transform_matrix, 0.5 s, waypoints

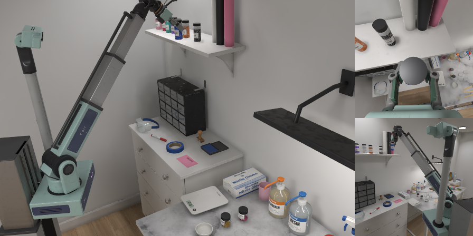R 673 457 882, 68 20 -71, 29 -96 0, 40. Base. Camera 597 -1439 1258, 1 90 -43, 100 -5 -7
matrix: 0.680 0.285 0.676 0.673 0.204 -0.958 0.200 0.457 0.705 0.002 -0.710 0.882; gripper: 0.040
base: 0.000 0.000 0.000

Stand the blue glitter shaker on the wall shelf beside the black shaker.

matrix: 0.677 0.296 0.674 0.669 0.210 -0.955 0.208 0.473 0.705 0.001 -0.709 0.886; gripper: 0.036
